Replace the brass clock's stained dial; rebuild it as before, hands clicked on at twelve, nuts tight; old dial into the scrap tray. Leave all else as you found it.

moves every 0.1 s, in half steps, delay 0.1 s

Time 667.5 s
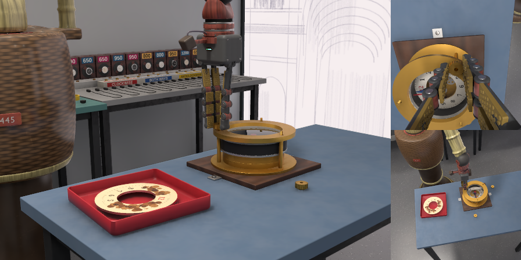C514 R509556504500600500448500585022e451401525

R497500504502624499500
R497500504502624499500
R497500504502624499500
R497500504502624499500
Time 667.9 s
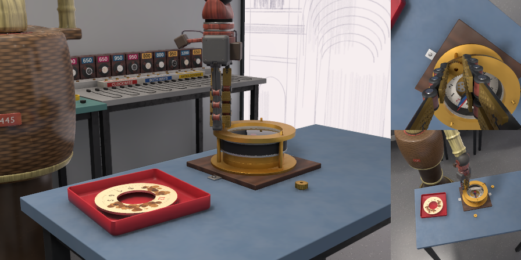C514 R509556504500600500523500597022e451401525

R497500504500624500500
R497500504500624500500
R497500504501624497500
R497500504501624497500
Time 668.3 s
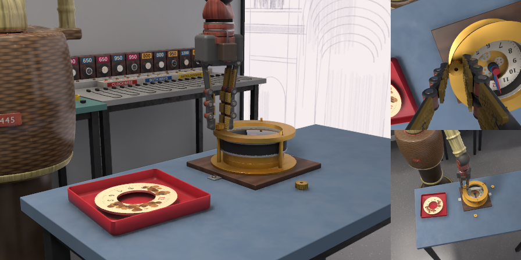C514 R509556504499600500590501543022e451401525

R499500503499624498500
R499500503500624500500
R499498503501624497500
R499498503501624497500
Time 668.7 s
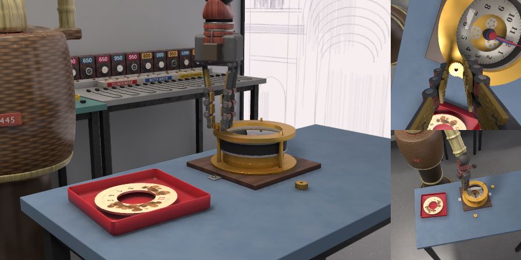C514 R509556504499600499590500456022e451401526

R498498501501622497500
R498498501499622498500
R498498501500616500510
R498498501500576500500
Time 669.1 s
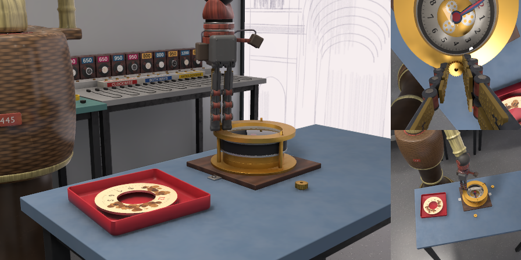C514 R509556505499600500511500401022e451401525

R498498501499532498500
R496498502
hold
hold
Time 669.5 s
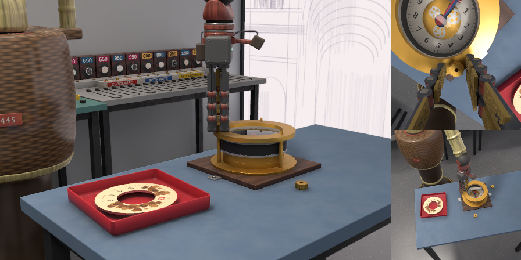C514 R509557505500600500487500401033e451401525

hold
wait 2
R498496501500450500500
R498496501500400500500
R498496501500380500500
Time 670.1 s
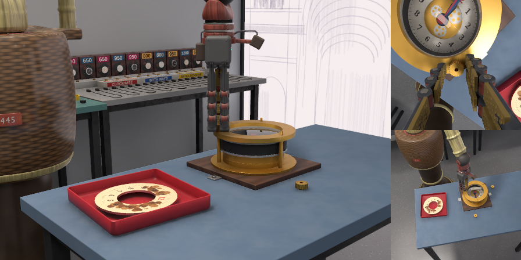C514 R509557505500600500500500400032e451401525

R496496500500378500500
R496496500500376500500
R496496502500378500500
R498496501500378500500
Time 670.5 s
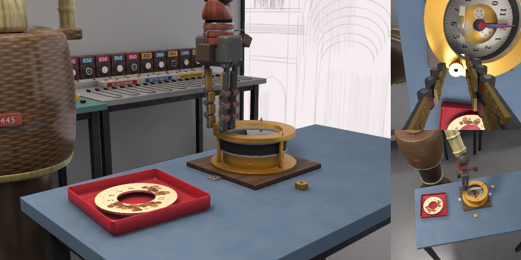C514 R509557505500600500578500438032e451401525

R498496501500378500500
R498498501500376500500
R496498502500376500500
R496496500500378500500
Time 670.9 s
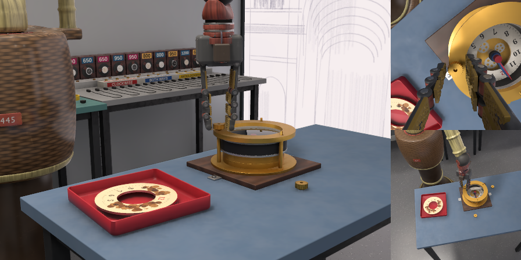C514 R509557505500600500597500522032e451401525

R496496500500378500500
R498496501500378500500
R498496501500376500500
R498496501500376500500
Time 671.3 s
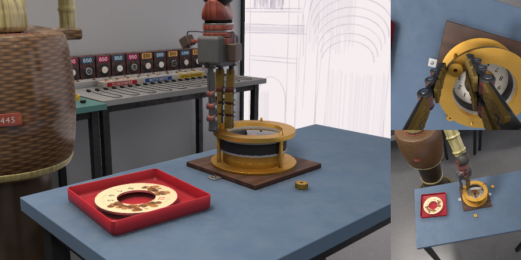C514 R509557505500600500543500590032e451401525

R496496502500378500500
R496496502499378498500
R496496502499378498500
R496496500500376500500
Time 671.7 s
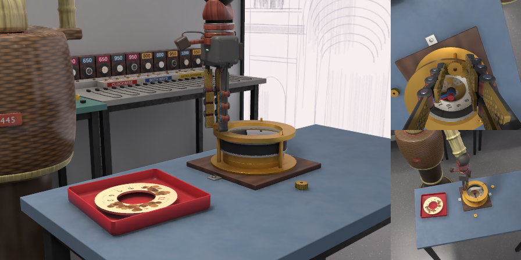C514 R509557505500600501456500590032e451401525

R497496499500376500500
R498496501500378500500
R498496501500378500500
R498496501499378498500
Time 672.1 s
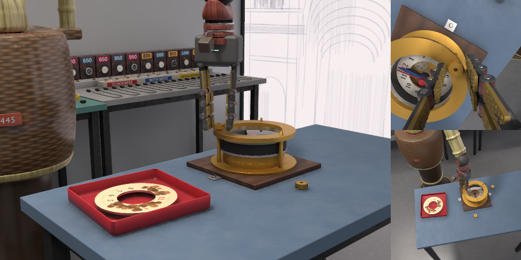C514 R509557504500600501405499532032e451401525

R496496502499378498482
R496496502500376500500
R496496502500384500500
R498498501500428500500
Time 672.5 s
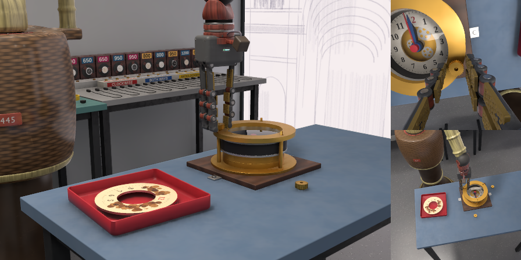C514 R509557505500600500416500446032e451401525

R497498499500474500500
R497496499
hold
R496496502499500498500
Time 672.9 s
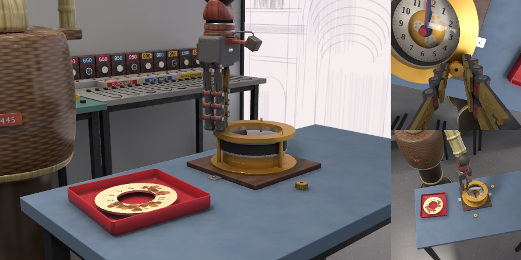C514 R509557505499600500446500416023e451402525

hold
R496496502500500500490
hold
hold
